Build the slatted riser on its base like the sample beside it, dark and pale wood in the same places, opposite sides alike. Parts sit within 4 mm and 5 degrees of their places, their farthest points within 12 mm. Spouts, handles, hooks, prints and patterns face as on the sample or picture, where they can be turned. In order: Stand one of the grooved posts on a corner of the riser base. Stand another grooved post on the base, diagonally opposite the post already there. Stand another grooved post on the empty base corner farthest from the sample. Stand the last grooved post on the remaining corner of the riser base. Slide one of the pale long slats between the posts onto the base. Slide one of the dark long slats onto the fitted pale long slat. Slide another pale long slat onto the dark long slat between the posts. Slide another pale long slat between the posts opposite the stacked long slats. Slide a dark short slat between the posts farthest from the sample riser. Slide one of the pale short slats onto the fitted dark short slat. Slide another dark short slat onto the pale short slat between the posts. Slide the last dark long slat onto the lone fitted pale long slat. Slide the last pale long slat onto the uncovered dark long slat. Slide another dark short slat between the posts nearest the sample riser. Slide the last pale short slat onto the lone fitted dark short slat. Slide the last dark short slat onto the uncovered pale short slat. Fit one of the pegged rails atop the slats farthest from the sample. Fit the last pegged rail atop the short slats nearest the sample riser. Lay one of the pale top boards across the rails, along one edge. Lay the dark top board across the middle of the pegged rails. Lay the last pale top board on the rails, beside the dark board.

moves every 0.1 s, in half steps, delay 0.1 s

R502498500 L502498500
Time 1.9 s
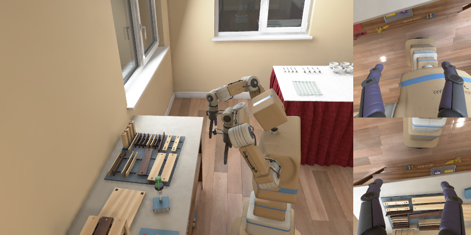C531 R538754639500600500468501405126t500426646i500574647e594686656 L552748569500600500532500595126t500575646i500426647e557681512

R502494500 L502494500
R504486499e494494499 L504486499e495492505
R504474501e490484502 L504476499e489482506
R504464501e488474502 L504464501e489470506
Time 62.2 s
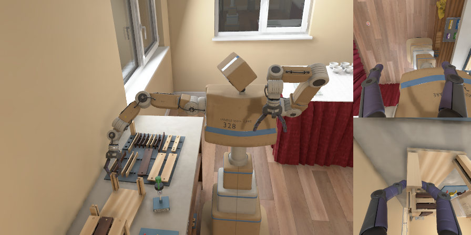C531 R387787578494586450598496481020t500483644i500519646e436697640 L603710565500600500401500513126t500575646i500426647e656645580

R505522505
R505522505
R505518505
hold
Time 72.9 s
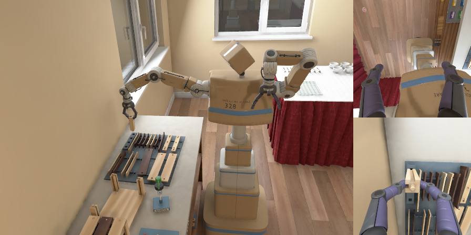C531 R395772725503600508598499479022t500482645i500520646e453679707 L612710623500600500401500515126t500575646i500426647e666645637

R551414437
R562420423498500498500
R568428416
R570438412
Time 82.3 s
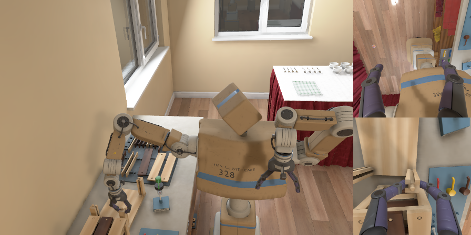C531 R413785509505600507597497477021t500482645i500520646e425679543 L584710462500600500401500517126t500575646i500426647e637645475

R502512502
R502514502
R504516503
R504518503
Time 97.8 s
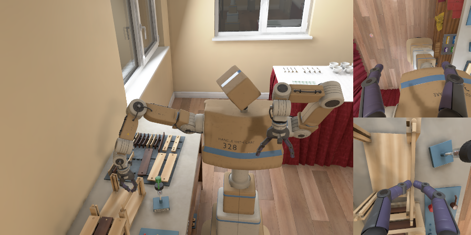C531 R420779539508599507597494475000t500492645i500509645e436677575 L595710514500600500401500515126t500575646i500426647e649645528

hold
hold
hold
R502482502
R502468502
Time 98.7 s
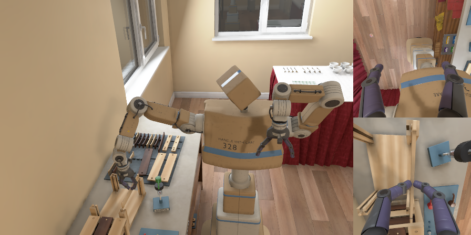C531 R420774539508599507597494475000t500492645i500509645e438674577 L595710514500600500401500515126t500575646i500426647e649645528

R502494502
hold
hold
hold
R502500500
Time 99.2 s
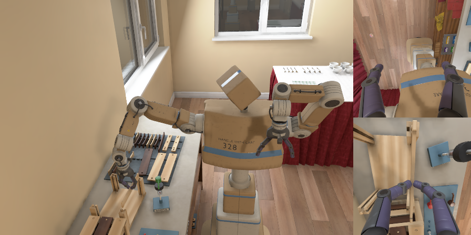C531 R420773539508599507597494475000t500492645i500509645e438674577 L595710514500600500401500515126t500575646i500426647e649645528

R502504500
R504508503
R504508503498500500500e499504496
R504508503
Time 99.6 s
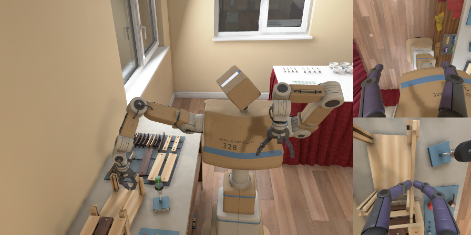C531 R420776539508599507597494475000t500492645i500509645e437675576 L595710514500600500401500515126t500575646i500426647e649645528

R502508502
R502508500
R502508500
R504508503
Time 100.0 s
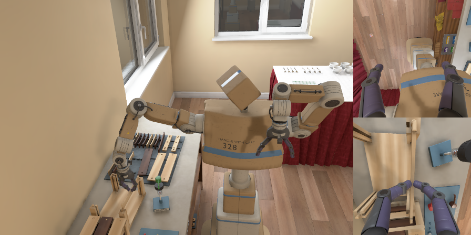C531 R420778538508599506597494475000t500492645i500509645e437676575 L595710514500600500401500515126t500575646i500426647e649645528

R504506503
R502502502
R502498502
hold
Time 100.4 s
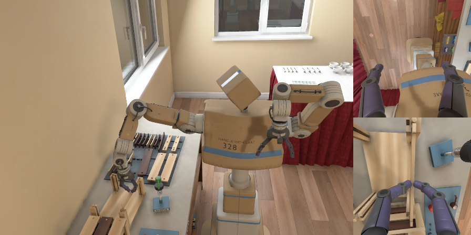C531 R420779539508599506597494475000t500492645i500509645e436677575 L595710514500600500401500515126t500575646i500426647e649645528

hold
R504484503
R504470503
R502468502
R502476500
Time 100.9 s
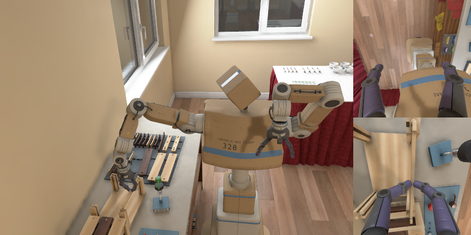C531 R420776539508600506597494475000t500492645i500509645e437674576 L595710514500600500401500515126t500575646i500426647e649645528

R504484503
R502490502
R502494502
hold
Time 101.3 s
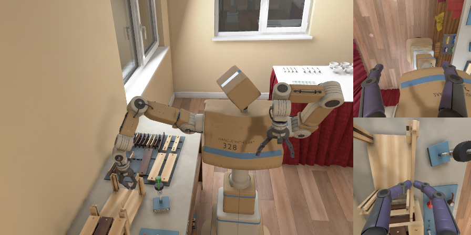C531 R420774539508599506597494475000t500492645i500509645e438674577 L595710514500600500401500515126t500575646i500426647e649645528

hold
R504498503
R502504502
R500508502502502500500
R500508502
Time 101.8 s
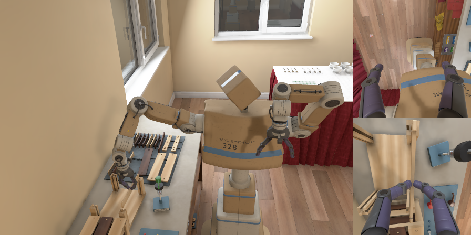C531 R419775539508599507596494474000t500492645i500509645e438674576 L595710514500600500401500515126t500575646i500426647e649645528

R502508502500500500500
R504508503
R504508503
R504508503
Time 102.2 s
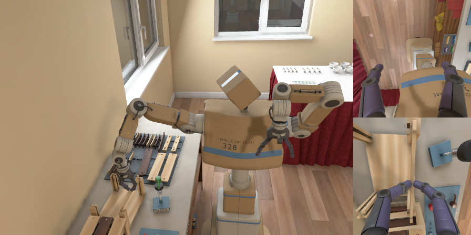C531 R419777539508599507596494474000t500492645i500509645e437676575 L595710514500600500401500515126t500575646i500426647e649645528

R502508502
R502506502
hold
hold
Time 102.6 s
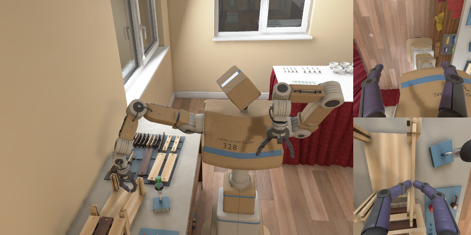C531 R419779539508599507596494474000t500492645i500509645e436677575 L595710514500600500401500515126t500575646i500426647e649645528

hold
R504482503
R504470503
R504468503
R504476503
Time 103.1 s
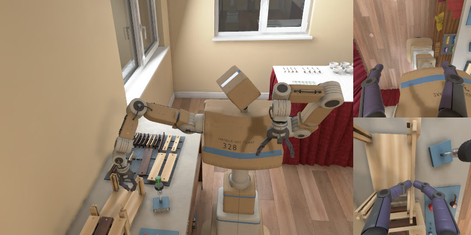C531 R419776539508599507596494474000t500492645i500509645e437675576 L595710514500600500401500515126t500575646i500426647e649645528

R502484500
hold
R502494502
hold
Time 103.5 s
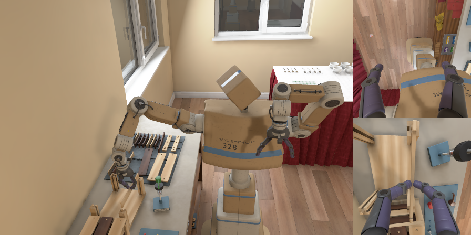C531 R419774539508599507596494474000t500492645i500509645e438674576 L595710514500600500401500515126t500575646i500426647e649645528

R504496503
hold
hold
R504500501
R506506501
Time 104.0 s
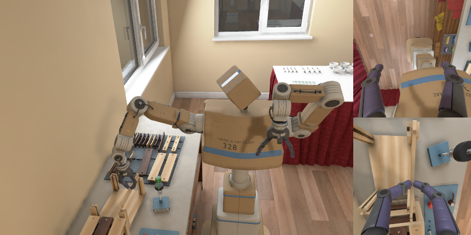C531 R419774539508599507596494474000t500492645i500509645e438674576 L595710514500600500401500515126t500575646i500426647e649645528

R506508501500498500500
R506508501
R504508503
R502508502
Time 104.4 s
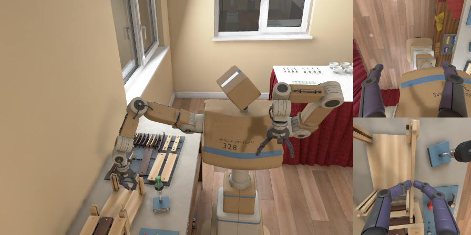C531 R420776538508599507597494475000t500492645i500509645e437675575 L595710514500600500401500515126t500575646i500426647e649645528

R502508502
R504508503
R504506501
R502504500
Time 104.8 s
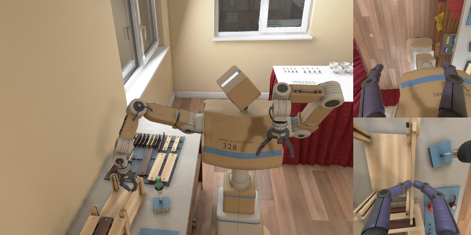C531 R420779539508599507597494475000t500492645i500509645e437677575 L595710514500600500401500515126t500575646i500426647e649645528

hold
R502498502
hold
hold
R504482503
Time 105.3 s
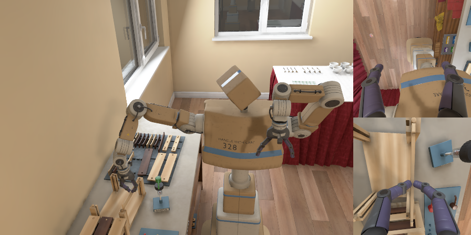C531 R420779538508599507597494475000t500492645i500509645e437677575 L595710514500600500401500515126t500575646i500426647e649645528

R504470503
R504470503
R504476503
R502484502
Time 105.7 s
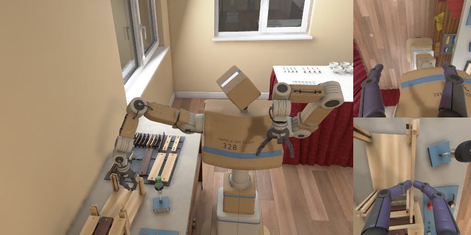C531 R420775539508599507597494475000t500492645i500509645e438674576 L595710514500600500401500515126t500575646i500426647e649645528

R502490502
R502494502
hold
hold
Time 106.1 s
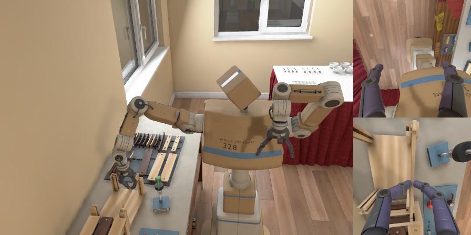C531 R420773539508599507597494475000t500492645i500509645e438674576 L595710514500600500401500515126t500575646i500426647e649645528

hold
R502498500
R500502500
R500506502
R500508502
R500508502
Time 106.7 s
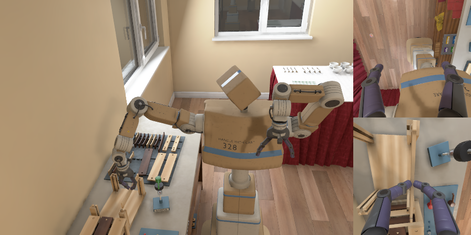C531 R419775538508599507597494475000t500492645i500509645e438675575 L595710514500600500401500515126t500575646i500426647e649645528

R502508502
R504508503
R504508501
R502508500
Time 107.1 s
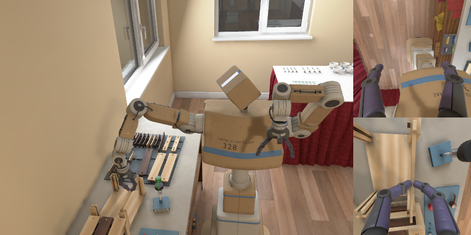C531 R419777538508599507597494475000t500492645i500509645e437676575 L595710514500600500401500515126t500575646i500426647e649645528

R502508502
hold
hold
hold
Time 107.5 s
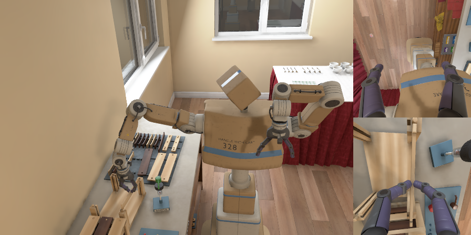C531 R419779538508599507597494475000t500492645i500509645e437677575 L595710514500600500401500515126t500575646i500426647e649645528

R502484502
R502472500
R504472501
R504476503
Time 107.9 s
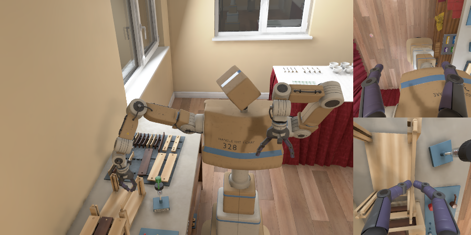C531 R419776538508599507597494475000t500492645i500509645e437675575 L595710514500600500401500515126t500575646i500426647e649645528

R503484505
hold
hold
R502496500
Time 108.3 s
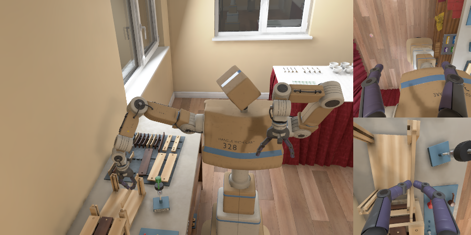C531 R419774538508599507597494475000t500492645i500509645e438674576 L595710514500600500401500515126t500575646i500426647e649645528

hold
hold
hold
R506500501
R508504502502500500500
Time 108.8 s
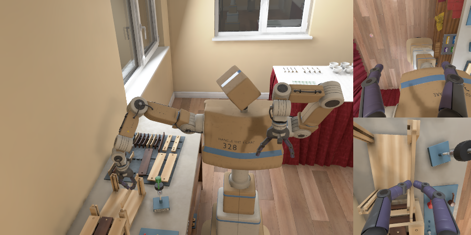C531 R419774538508599507597494475000t500492645i500509645e438674575 L595710514500600500401500515126t500575646i500426647e649645528

R508506500
R506506499
R504506501
R503508505
